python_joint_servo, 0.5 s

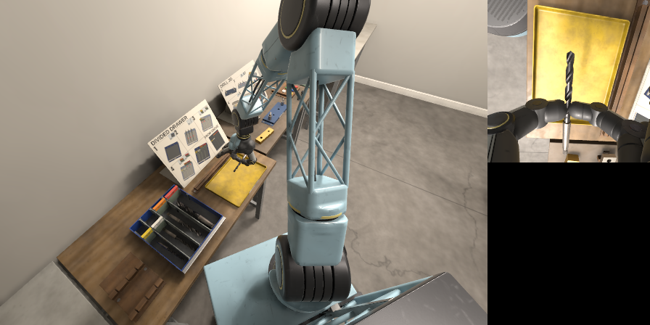R joints 21 33 17 122 -14 25 -35, 611 -41 164, 4 6 -100, 76 65 7, 1, tips 0 -14 158, 30 113 167, 0 10 160, -30 114 166. Torso joints 596. Camera 11 175 941, 59 -23 -78, -36 -93 0
arm.servo_j([0.359, 0.581, 0.302, 2.126, -0.237, 0.437, -0.604])
arm.gripper.move(0.001)
arm.move_thumb(0.000, -0.014, 0.158)
arm.move_index(0.030, 0.113, 0.167)
arm.move_middle(0.000, 0.010, 0.160)
arm.move_ring(-0.030, 0.114, 0.166)
torso.move(0.596)

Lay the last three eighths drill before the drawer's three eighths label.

arm.servo_j([0.261, 0.570, 0.415, 2.198, -0.294, 0.509, -0.707])
arm.gripper.move(0.000)
arm.move_thumb(0.000, -0.005, 0.152)
arm.move_index(0.030, 0.108, 0.169)
arm.move_middle(0.000, -0.005, 0.152)
arm.move_ring(-0.030, 0.108, 0.170)
